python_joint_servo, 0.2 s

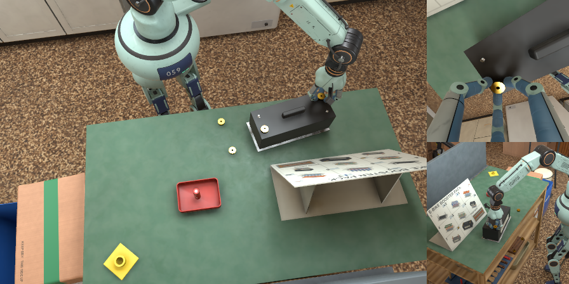R joints -33 49 71 -2 57 -164, 521 346 121, 0 1 -100, -95 -32 -1, 23, tips 0 -20 147, 17 10 148, -17 9 147. Torso joints 321. Base. Camera 850 -241 1097, -35 18 -92, 51 86 -3
arm.servo_j([-0.582, 0.850, 1.239, -0.041, 0.988, -2.861])
arm.gripper.move(0.023)
arm.move_thumb(0.000, -0.020, 0.147)
arm.move_index(0.017, 0.010, 0.148)
arm.move_middle(-0.017, 0.009, 0.147)
torso.move(0.321)
base.move(0.000, 0.000, 0.000)

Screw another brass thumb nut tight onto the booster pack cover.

arm.servo_j([-0.583, 0.849, 1.242, -0.040, 0.986, -2.901])
arm.gripper.move(0.007)
arm.move_thumb(0.000, -0.019, 0.146)
arm.move_index(0.016, 0.009, 0.147)
arm.move_middle(-0.012, 0.008, 0.147)
